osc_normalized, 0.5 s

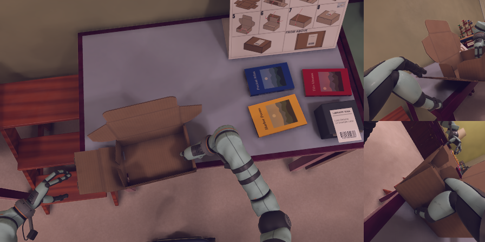R 529 -82 18, 14 11 -98, -17 98 8, 3, tips 13 29 103, 18 45 104, 4 45 104. L 444 326 86, 26 -68 -69, -79 26 -55, 64, tips 13 -2 105, 17 -78 107, 3 -79 105. Base. Camera 310 -72 1084, 31 1 -95, -6 -100 -3

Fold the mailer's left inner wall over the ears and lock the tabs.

[0.001, -0.002, -0.001, 0.000, 0.000, 0.000, 1.00, -0.001, 0.006, -0.007, 0.000, 0.000, 0.000, 0.000, 0.000, 0.000, 0.078, -0.427, 0.083, 0.137, -0.051, -0.182, -0.75, 0.000, 0.000, 0.000, 0.002, 0.006, -0.005, 0.000, 0.000, 0.000, 0.000, 0.000, 0.000]
